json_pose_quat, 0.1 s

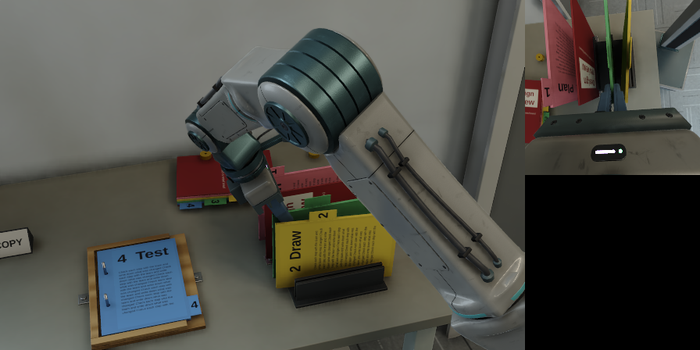R 363 -377 151, -44 -15 -88, -31 95 0, 4. Base. Camera 319 469 848, 7 -81 -59, -100 -7 -2
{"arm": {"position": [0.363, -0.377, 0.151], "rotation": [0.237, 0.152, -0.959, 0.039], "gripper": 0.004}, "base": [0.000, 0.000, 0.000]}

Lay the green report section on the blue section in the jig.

{"arm": {"position": [0.364, -0.377, 0.180], "rotation": [0.238, 0.152, -0.958, 0.040], "gripper": 0.000}}
